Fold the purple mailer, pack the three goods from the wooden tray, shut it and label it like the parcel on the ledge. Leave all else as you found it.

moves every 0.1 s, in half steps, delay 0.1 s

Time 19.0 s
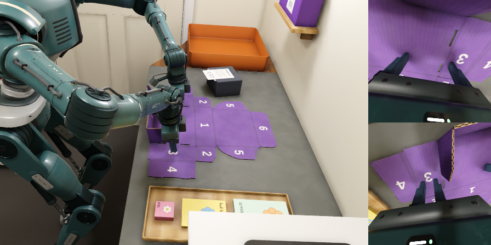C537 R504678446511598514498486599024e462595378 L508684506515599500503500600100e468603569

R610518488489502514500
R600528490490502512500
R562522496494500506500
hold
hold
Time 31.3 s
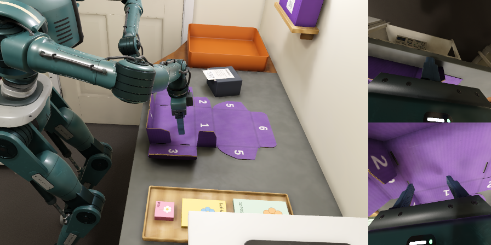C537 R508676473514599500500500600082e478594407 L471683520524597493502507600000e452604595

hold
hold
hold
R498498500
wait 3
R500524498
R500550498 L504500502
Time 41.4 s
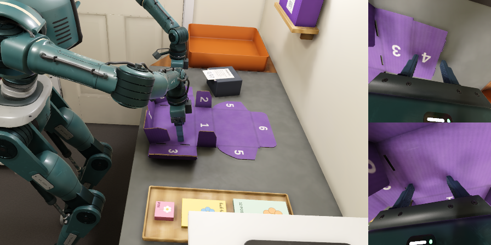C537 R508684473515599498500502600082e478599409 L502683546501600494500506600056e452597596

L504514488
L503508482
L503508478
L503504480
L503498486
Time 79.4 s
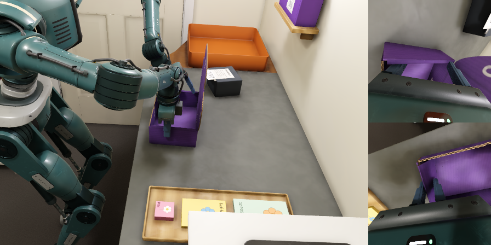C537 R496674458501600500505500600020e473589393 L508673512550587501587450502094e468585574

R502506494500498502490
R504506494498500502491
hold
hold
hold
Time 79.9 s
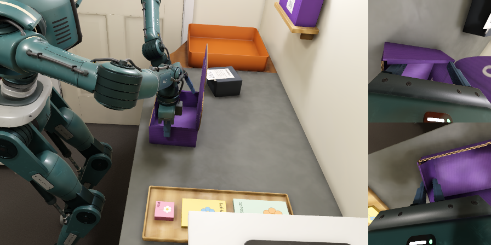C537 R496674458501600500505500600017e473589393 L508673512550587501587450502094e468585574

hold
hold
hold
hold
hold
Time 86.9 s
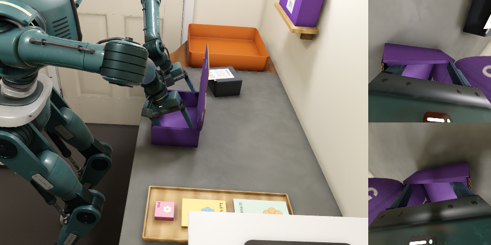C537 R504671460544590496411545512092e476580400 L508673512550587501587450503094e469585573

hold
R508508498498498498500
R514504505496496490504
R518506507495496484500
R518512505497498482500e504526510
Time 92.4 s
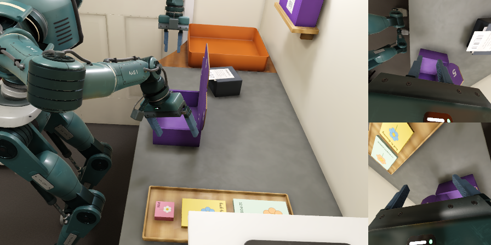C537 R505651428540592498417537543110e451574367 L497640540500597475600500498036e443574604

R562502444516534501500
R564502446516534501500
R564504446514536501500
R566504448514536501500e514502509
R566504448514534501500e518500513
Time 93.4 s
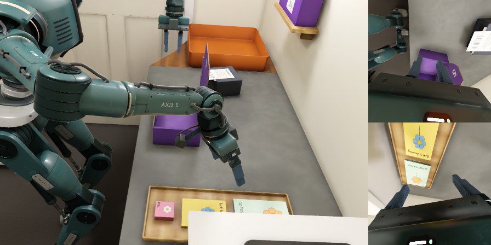C537 R538653398534594499463515592110e454579369 L497640539500597475600500498036e443574604

R560518450512536502500
R550538456512536502500
R539558467512534502500
R521574481508524502500e527542535 L500500500
R506574494504514502500e519536527
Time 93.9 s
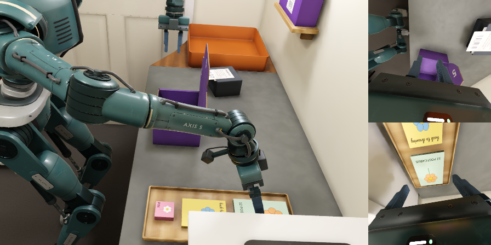C537 R553661386532595500495502600110e464587379 L497640540500597475600500498036e443574604

R500548498502508500500
hold
R500502500
hold
R500500500
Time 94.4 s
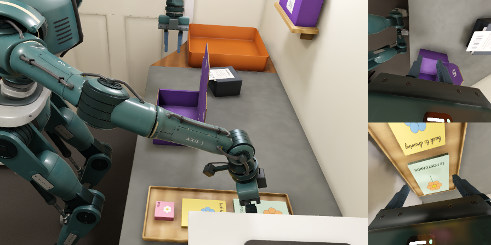C537 R554671385531595500502500600110e466593383 L497640540500597475600500498036e443574604

hold
R498498498
R496496498 L498498500
R496496498
hold
hold
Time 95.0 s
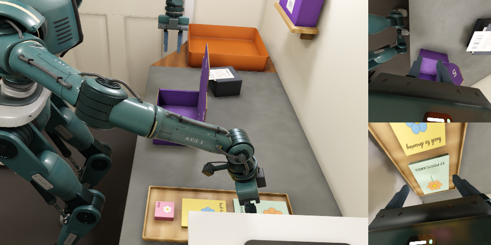C537 R553670385532595500502500600110e466592382 L497640540500597475600500498036e443574604

hold
R509522514486498501500
R517542525476498501500
R519548521482500501500
R514540505
R506524492
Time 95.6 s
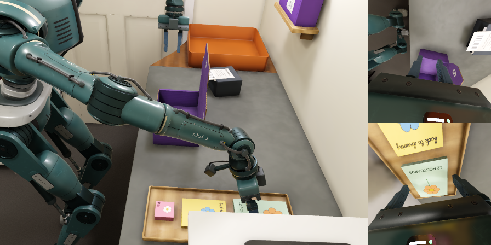C537 R556677389531594489501511599110e470596389 L497640540500597475600500498036e443574604

R502510490
R502510492512498500500
R502516496524500499500
R500514496518500499500
hold
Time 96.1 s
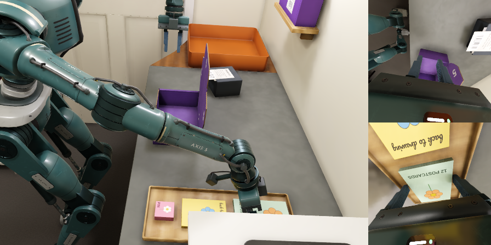C537 R557682387531595497501503600110e471602392 L497640540500597475600500498036e443574604

hold
R500500500500500500495
hold
R500500500502500500495
hold
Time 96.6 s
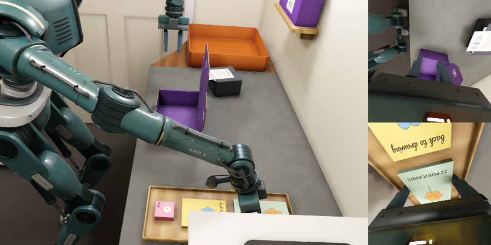C537 R557683387531595500500500600105e470603392 L497640540500597475600500498036e443574604

R500500500500500500495
hold
hold
R500480500500500500504
R500454502
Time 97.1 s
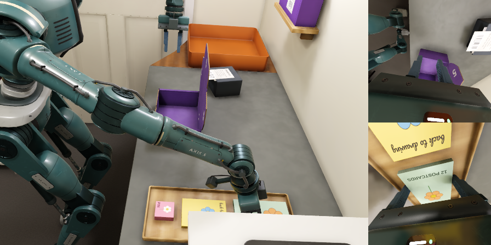C537 R557683387531595500500500600104e470603392 L497640540500597475600500498036e443574604

R500428500500498500500
R498410502500494500500e493442468
R490406506498482504500e487440470
R477414515498470506500e481446467
R455436528498464506500
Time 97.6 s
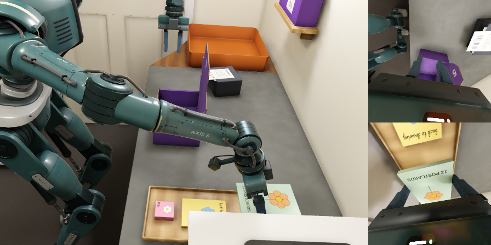C537 R556664387530595501494501600104e468590384 L497640540500597475600500498036e443574604

R433458540496462506500
R424480545496462504500
R420492549498462504500
R418500549500462504500
R418500551500462504500e461490467
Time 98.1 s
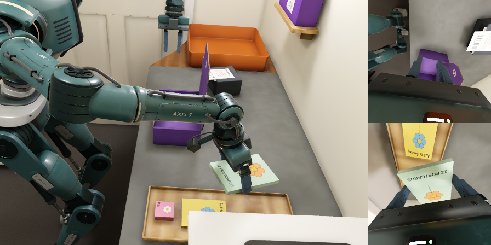C537 R539653398524597508460502592104e456582371 L497640540500597475600500498036e443574604

R420502551500462504500e465492473
R420502551500462504500e465494475
R418502549500462502500
R418502549500464502500 L500498500
R420502551502464502500
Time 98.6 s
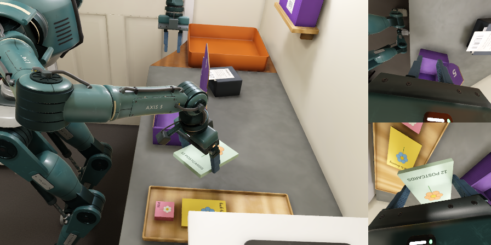C537 R516653411517597515430501572104e446580363 L497640540500597475600500498036e443574604

R422502553502462502500
R426502561504462500500
R438504568504464500500
R457506582504464500500e531494519
R475508591504462500500e553490536
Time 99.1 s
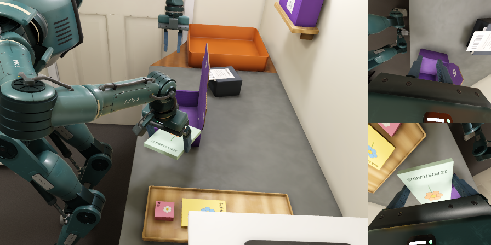C537 R496654427510597522410499543104e442581360 L497640540500597475600500498036e443574604

R493508594506462498500
R507510594506464498500
R517508593506466496500
R521510593506468496500
R521510593504482498500e561506570
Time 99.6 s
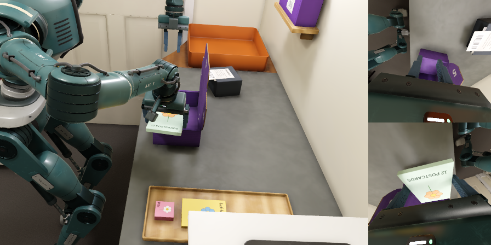C537 R495657451503596529400500510104e459581373 L497640539500597475600500498036e443574604

R519510593502494500500e555502572
R519508593e551504580
R517508585e541508573
R512504554e522504541
Re507500514
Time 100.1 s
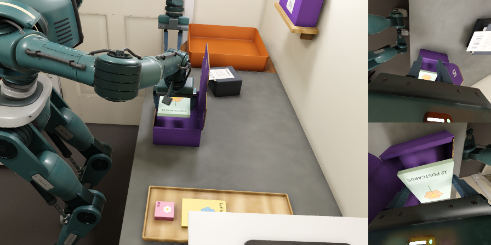C537 R501659477500595530400500501104e473583394 L497640540500597475600500498036e443574604

hold
R500498498502500500500
hold
R502504498
R510526498
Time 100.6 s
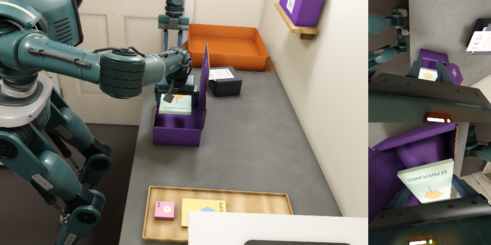C537 R501660479501595531400500501104e474583396 L497640540500597475600500498036e443574604

R518548495
R514562497
R506564500
R502566500e505532516
R500562500e505530518
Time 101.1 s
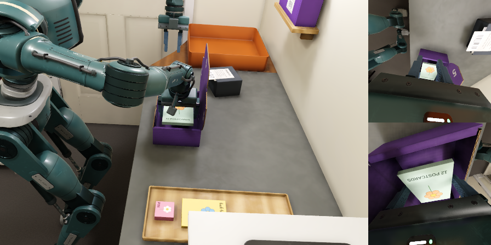C537 R504672478500595531400500501104e475591398 L497640540500597475600500498036e443574604

R500548500e502524512
R500530500500500498510
hold
R500504500
R500500500
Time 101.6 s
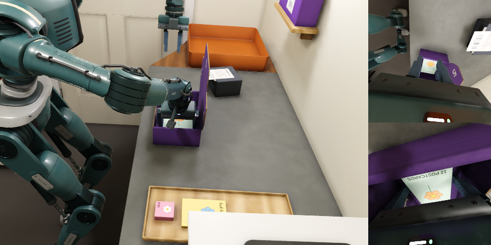C537 R504683478501595531400501501110e476596400 L497640540500597475600500498036e443574604

hold
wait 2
R500466500
R500432500
R498420500
R494426496e495456482
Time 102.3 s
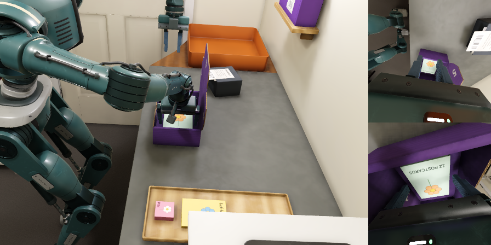C537 R504676478501595531400501501110e475592399 L497640540500597475600500498036e443574604

R491434482
R489444464
R490460446
R492474434500502502500 L500500500
R491486428496516504500e464482445
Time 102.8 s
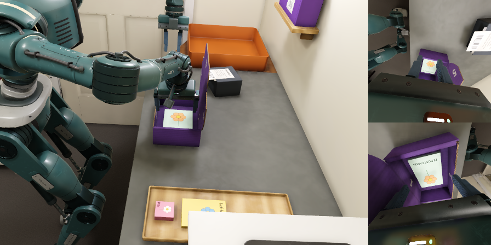C537 R501659471501595531400501501110e471583389 L497640540500597475600500498036e443574604

R491490428494530504500
R491492426494536504500
R491494424494536504500
R493494424494536504500
R497494426494536504500e459494459
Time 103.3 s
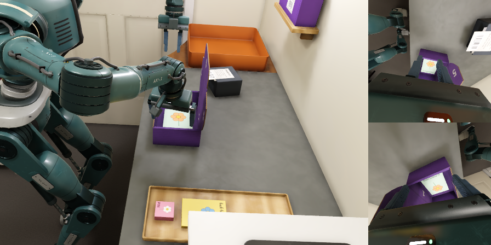C537 R499656451506596526404499526110e460580375 L497640540500597475600500498036e443574604

R501494426496536504500e457492462
R505496426496536502500e461494469
R511496428496536502500
R517494429496536502500
R521498427496536502500
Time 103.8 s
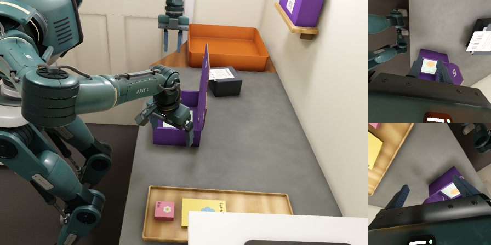C537 R500655431511597520418498558110e448579365 L497640540500597475600500498036e443574604

R525498429498536500500
R528496431498538500500
R530496431498538498500
R530498431498536498500
R530498431500536498500e486500493
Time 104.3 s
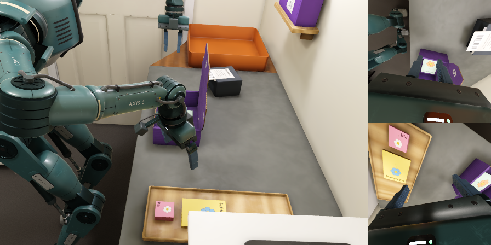C537 R507654412517598512443499582110e441580360 L497640540500597475600500498036e443574604

R530498431500536498500e488496494
R530500433500536498500
R528508433500538496500
R526518435500536496500
R522536449502536496500
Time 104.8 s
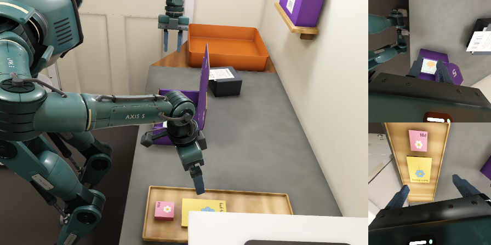C537 R514654394522597505475500597110e438581358 L497640540500597475600500498036e443574604

R515554467502534494500
R509566484500524496500
R502566496500514498500
R500544500e510508506
Re506498504
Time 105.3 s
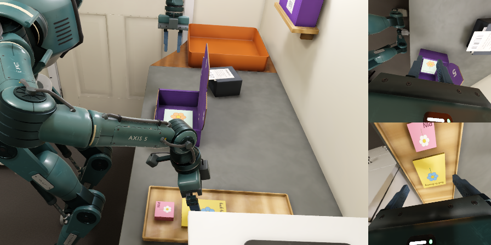C537 R518669385526597499501500600110e440585359 L497640540500597475600500498036e443574604

hold
hold
R506534510500500500495
R515564515500498500500
R514562511
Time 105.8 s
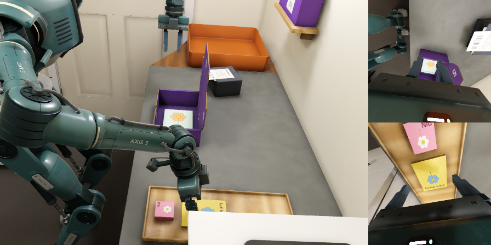C537 R518673386526596499502500600105e443586360 L497640540500597475600500498036e443574604

R510540506
R506520502
hold
hold
R500500500502500500495
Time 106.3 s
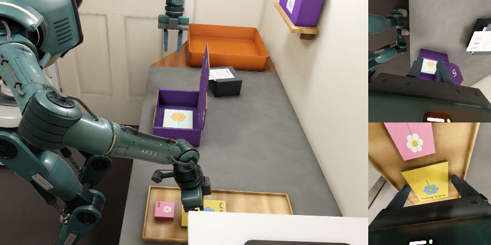C537 R521683388526597499501500600105e448590364 L497640540500597475600500498036e443574604

hold
R498500500500500500495
R498500500500500500495
R500500500
R502500500500500500495
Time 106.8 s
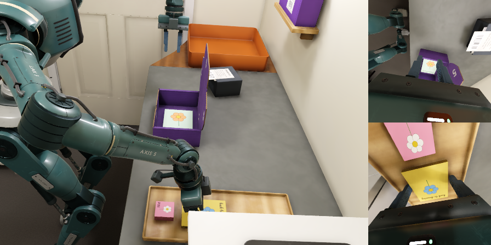C537 R521683388526596500501500600095e447590364 L497640540500597475600500498036e443574604

R500500500
R500500500500500500495
hold
R500500500500500500495
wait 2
R500478500500500500504
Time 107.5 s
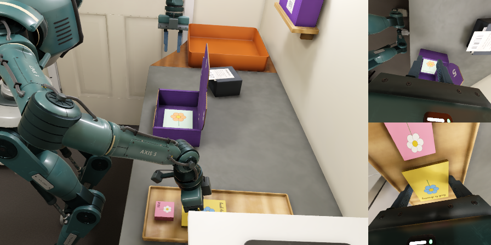C537 R521683388526596500501500600089e448590364 L497640540500597475600500498036e443574604

R500452500
R500422500e477468485 Le500500500
R496402504e471464483
R485400519e469470483
R471412539e474474487
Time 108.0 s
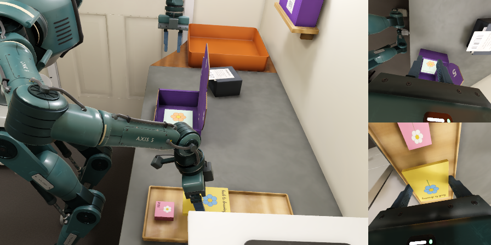C537 R521667388527596500501500600089e443584361 L497640540500597475600500498036e443574604

R456442564
R445470582
R441490592
R439498594
R444502598502500502500e531490519
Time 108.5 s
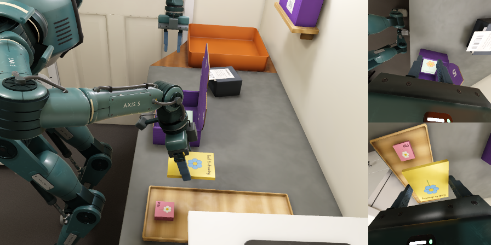C537 R509653406527596499501501600089e439580359 L497640540500597475600500498036e443574604

R450504600e545486528
R460506604e559488540
R472508609e574490555
R486510613e583494571
R496510612502500502500e581498583
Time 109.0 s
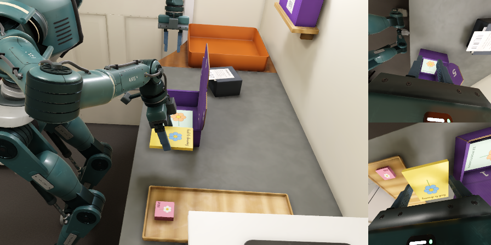C537 R496655433527596499501501600089e453577368 L497640540500597475600500498036e443574604

R504510612e575502591
R508510612e567506594
R508512612e560510602
R508510612502500500500e550512604
R506510610e540516603
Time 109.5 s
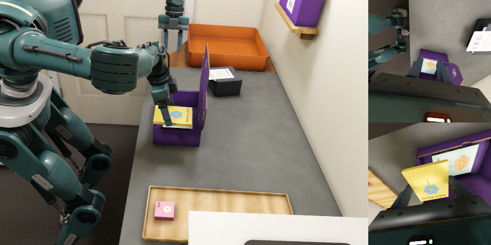C537 R498658463526596499501501600089e473578394 L497640540500597475600500498036e443574604

R508510600e529516595
R504506562e514506556
Re503500516
hold
hold
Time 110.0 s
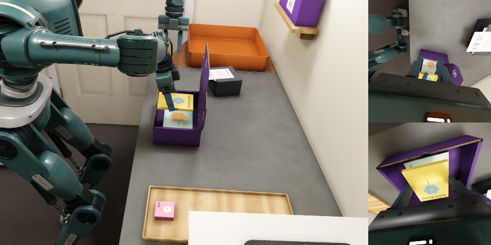C537 R499660484526596500501500600089e480581413 L497640540500597475600500498036e443574604

R500500500
hold
R506514500
R514538499
R514566499
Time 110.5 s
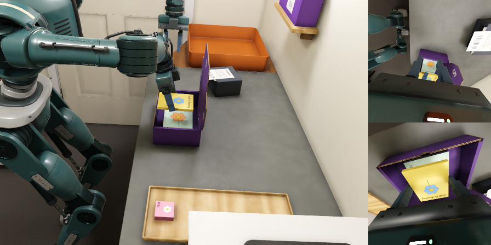C537 R500661483527596500501500600089e480582413 L497640540500597475600500498036e443574604

R508588500
R502584500
R500552500e501524514
R500524500500500500513e500506508
Re500504504
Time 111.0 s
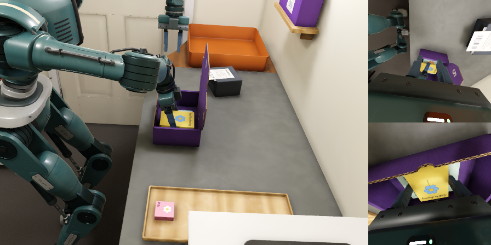C537 R502679483526596500501500600089e480593417 L497640540500597475600500498036e443574604

hold
hold
hold
hold
R500466498
R498430498
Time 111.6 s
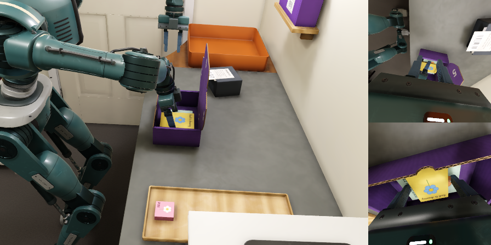C537 R502680483526596500501500600102e480593417 L497640540500597475600500498036e443574604

R494410488
R489410472e490438456
R490432438
R491462408500500500495
R494480392
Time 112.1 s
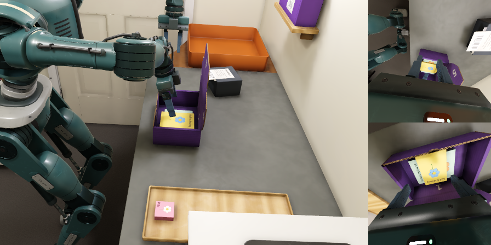C537 R500660476526596500501500600102e478580406 L497640540500597475600500498036e443574604

R496488390500500500495e452484404
R496490390498500500495
R494492390498500500495
R494494390498500500495
R496492390498502498495
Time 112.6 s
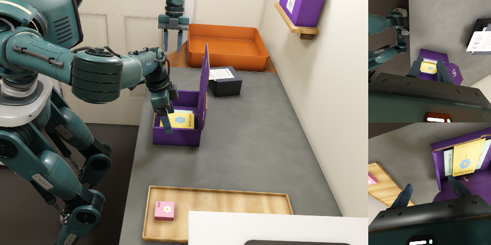C537 R498656447526597500501500600090e463577379 L497640540500597475600500498036e443573604

R496494388498502498495e413502425
R494494388500500500495
R494496388500500500495
R494496386498500500494
R494496388
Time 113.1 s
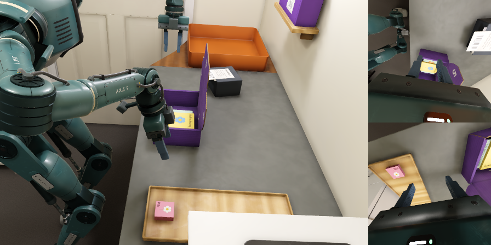C537 R496654417527596501501499600077e438580358 L497640540500597475600500498036e443574604

R494500388498502500500
R494520394
R495542408498500500500
R498572444
R499590476
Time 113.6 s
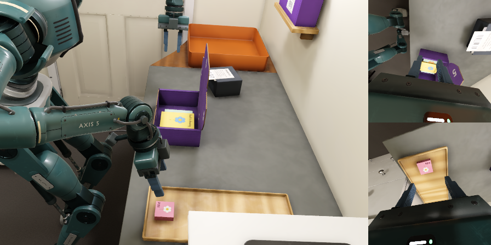C537 R494658389526596500501499600074e417586351 L497640540500597475600500498036e443574604

R500562496
hold
R500500502
hold
R502506502500500500495
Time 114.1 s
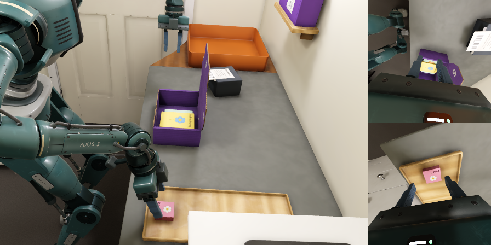C537 R494671386526596500501500600074e419587352 L497640540500597475600500498036e443574604

R508534512
R515560519500498500496
R515560515
R512542506
R506520500
